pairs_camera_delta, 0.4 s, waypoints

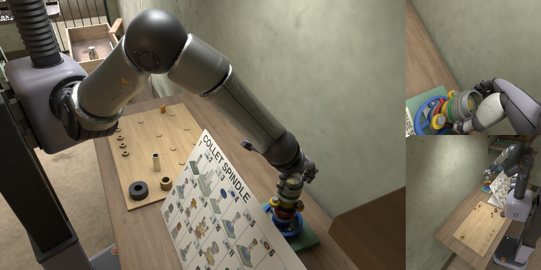R 218 116 715, 2 78 62, 81 -38 45, 65, tips 12 0 105, 18 78 106, 3 78 105, -10 78 102. Base. Camera 730, -1 -78 -62

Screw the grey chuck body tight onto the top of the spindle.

position x=-1 y=+2 z=+0 rotation rx=-0.5 ry=-46.1 rz=-36.4 grip=+1 thumb thumb_x=+0 thumb_y=+0 thumb_z=+0 index index_x=+0 index_y=+0 index_z=+0 middle middle_x=+0 middle_y=+1 middle_z=+0 ring ring_x=+0 ring_y=+0 ring_z=+0 | base forward=+0 left=+0 turn_left=+0.0
